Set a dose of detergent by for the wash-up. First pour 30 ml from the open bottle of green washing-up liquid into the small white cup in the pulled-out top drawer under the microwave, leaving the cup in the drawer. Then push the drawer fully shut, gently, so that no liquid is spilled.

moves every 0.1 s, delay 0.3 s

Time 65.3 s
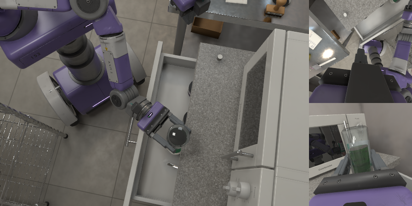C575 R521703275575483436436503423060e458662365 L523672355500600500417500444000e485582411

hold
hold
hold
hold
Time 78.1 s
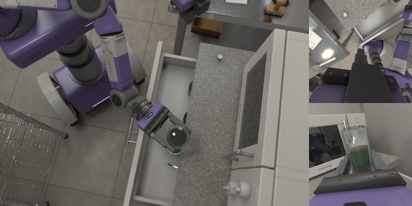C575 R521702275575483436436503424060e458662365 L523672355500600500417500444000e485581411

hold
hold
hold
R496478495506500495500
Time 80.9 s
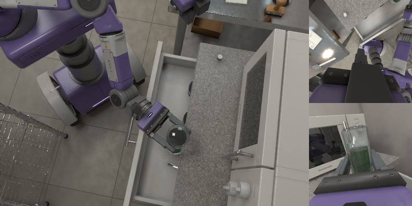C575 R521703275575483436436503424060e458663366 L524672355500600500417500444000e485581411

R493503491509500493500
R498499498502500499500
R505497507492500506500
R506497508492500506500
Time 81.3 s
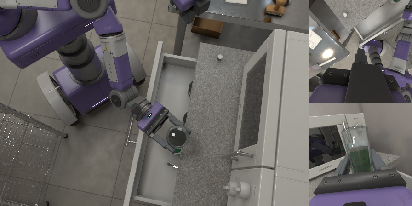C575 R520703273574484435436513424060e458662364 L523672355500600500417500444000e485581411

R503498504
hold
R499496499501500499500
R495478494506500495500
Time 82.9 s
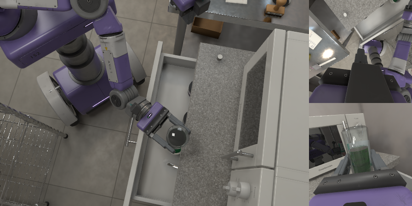C575 R520703273574484435436513424060e459661362 L524672355500600500417500444000e485581411

R502499503
hold
hold
hold
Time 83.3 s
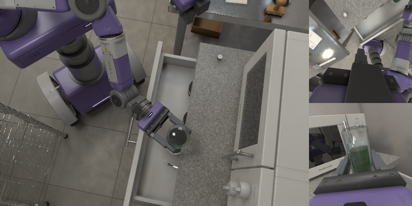C575 R521702275575483436436503424060e459660363 L523672355500600500417500444000e485581411

hold
hold
hold
hold
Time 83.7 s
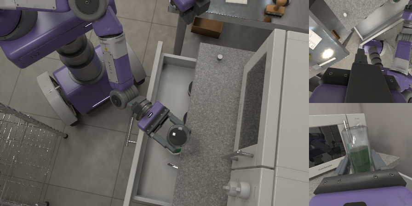C575 R521702275575483436436503424060e459660363 L523672355500600500417500444000e485581411

hold
hold
hold
hold
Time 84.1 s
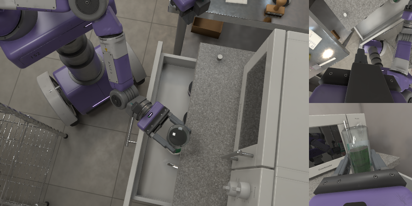C575 R521702275575483436436503424060e459660363 L523672355500600500417500444000e485581411

hold
hold
hold
hold
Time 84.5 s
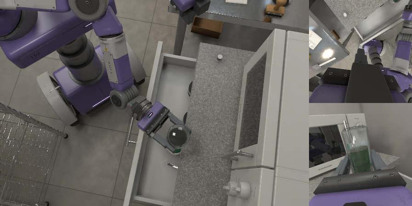C575 R521702275575483436436503424060e459660363 L523672355500600500417500444000e485581411

hold
hold
hold
hold
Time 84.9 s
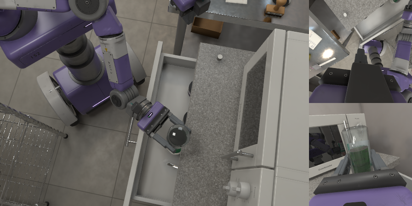C575 R521702275575483436436503424060e459660363 L523672355500600500417500444000e485581411

hold
hold
hold
R496478495506500495500
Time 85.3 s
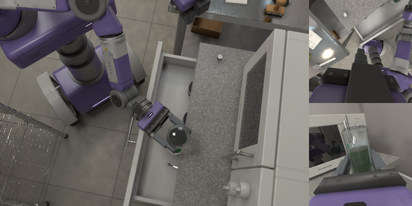C575 R521702275575483436436503424060e459660363 L523672355500600500417500444000e485581411

R493463491510500492500
R499489498502500498500
R505527507492500506500
R505530507492500506500
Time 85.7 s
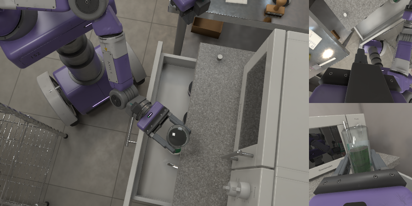C575 R520694273574483435436513424060e459652363 L523672355500600500417500444000e485581411

R502511503
hold
R499499500501500499500
R496501494506500495500
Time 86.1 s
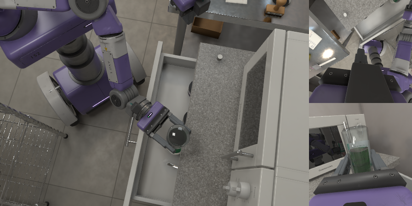C575 R521703275575483436436503424060e459660363 L524672355500600500417500444000e485581411

R494503490510500493500
R498500498502500499500
R505496508492500506500
R506496508492500506500
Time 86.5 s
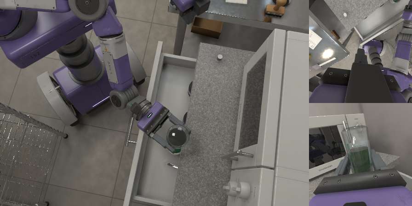C575 R520703273574484435436513424060e459659361 L523672355500600500417500444000e485581411

R503498503
hold
R499496499501500499500
R495478495506500495500
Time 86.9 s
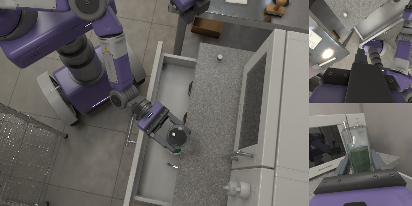C575 R521702275575483436436503424060e459660363 L523672355500600500417500444000e485581411

R493465492510500492500
R499491498502500498500
R506527507492500506500
R505530507492500506500
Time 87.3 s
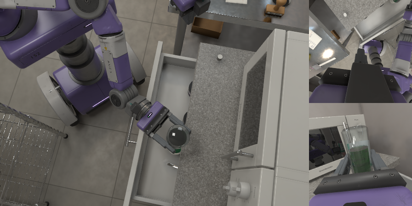C575 R520696274574483435436510424060e459652363 L523672355500600500417500444000e485581411

R502510503
hold
R499500499501500499500
R496502494506500495500
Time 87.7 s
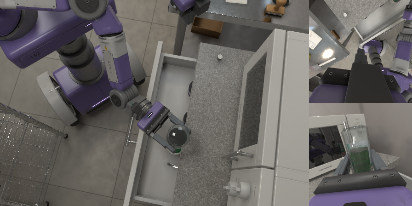C575 R521703275575483436436503424060e459660364 L524672355500600500417500444000e485581411

R493503491510500493500
R498499498502500499500
R505496508492500506500
R506497508492500505500
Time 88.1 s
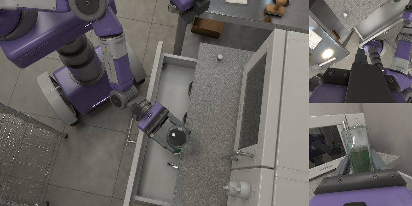C575 R520703273574484435436513424060e459660361 L524672355500600500417500444000e485581411

R503499503497500502500
hold
R499495499501500499500
R495477495506500495500
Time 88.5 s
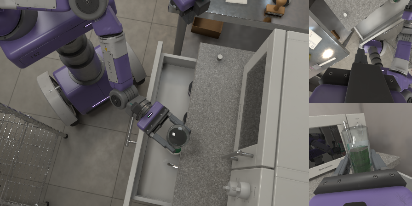C575 R521703275575483436436503424060e459661364 L523672355500600500417500444000e485581411

R493465492509500492500
R499492498502500498500
R506527507493500506500
R506529507492500506500
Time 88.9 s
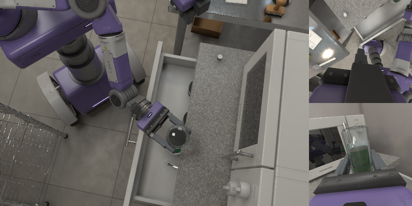C575 R520694273574483435436513424060e459653364 L523672355500600500417500444000e485581411

R502510503
hold
R499499500501500499500
R496501494506500495500
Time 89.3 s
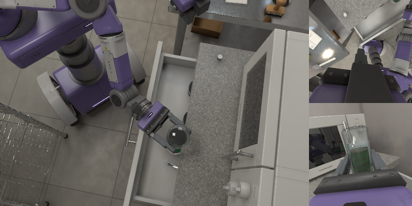C575 R521703275575483436436503424060e459661364 L524672355500600500417500444000e485581411

R493503490510500493500
R498500498502500499500
R506496508492500506500
R506496508492500506500
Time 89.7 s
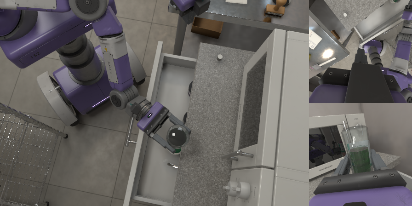C575 R520703274574483435436511424060e459660361 L523672355500600500417500444000e485581411

R502499503
hold
hold
hold
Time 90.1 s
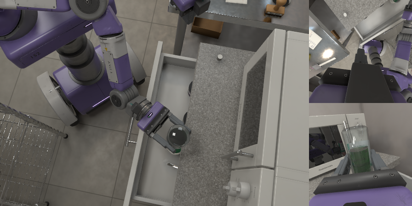C575 R521702275575483436436503424060e459661364 L523672355500600500417500444000e485581411

hold
hold
R500499500
hold
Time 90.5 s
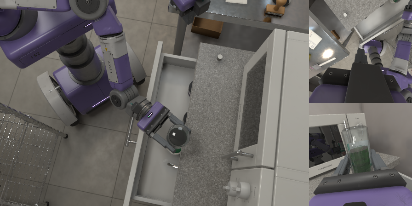C575 R521703275575483436436503423060e459661364 L523672355500600500417500444000e485581411

hold
hold
hold
hold
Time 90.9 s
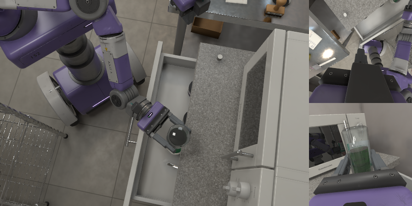C575 R521702275575483436436503423060e459661364 L523672355500600500417500444000e485581411

hold
hold
hold
hold
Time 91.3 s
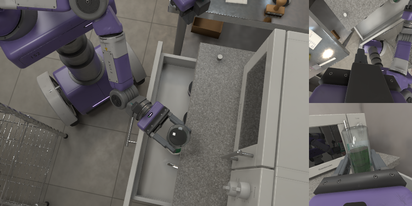C575 R521702275575483436436503423060e459661364 L523672355500600500417500444000e485581411

hold
R499496499501500499500
R496478494506500495500e501477498
R493465491509500492500e500465498
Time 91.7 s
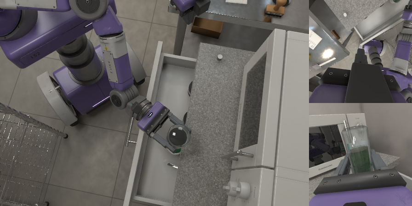C575 R521702275575483436436503423060e459661364 L523672355500600500417500444000e485581411

R499491499502500498500e500491499 Le500500500
R505527507492500506500
R506528507492500506500
R502512503
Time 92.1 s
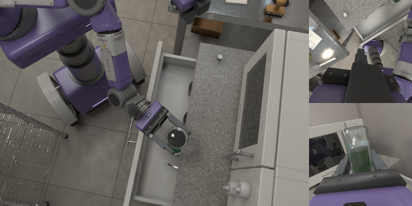C575 R520695274574484435436512424060e459653363 L523672355500600500417500444000e485582411

hold
R498499500501500499500
R496502494506500495500
R493503490509500493500
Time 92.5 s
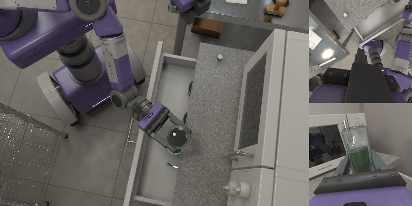C575 R521702275575483436436503423060e459660363 L523672355500600500417500444000e485581411

R498500498502500499500
R505496508492500506500
R506496508492500506500
R503498503
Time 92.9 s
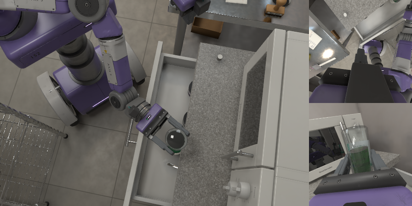C575 R519703273574484435436513424060e459659361 L523672355500600500417500444000e485581411

hold
R499496499501500499500
R496478494506500495500
R493465491510500492500
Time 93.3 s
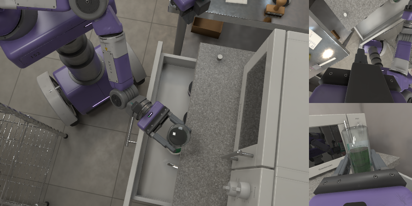C575 R521702275575483436436503423060e459660363 L523672355500600500417500444000e485581411

R498491498502500498500
R505527508492500506500
R506530508492500506500
hold
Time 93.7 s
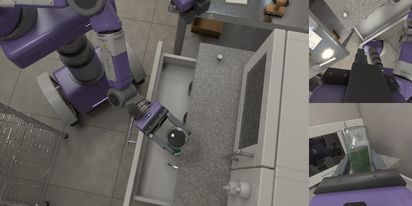C575 R520695273574484435436512424060e459653363 L523672355500600500417500444000e485581411

R500500500
R498500499501500499500
R496502494506500495500
R493503491509500493500
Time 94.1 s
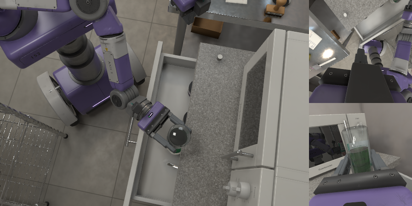C575 R521702275575483436436503423060e459660364 L523672355500600500417500444000e485581411

R498499498502500499500
R505496508492500506500
R507496508492500505500
R503499503
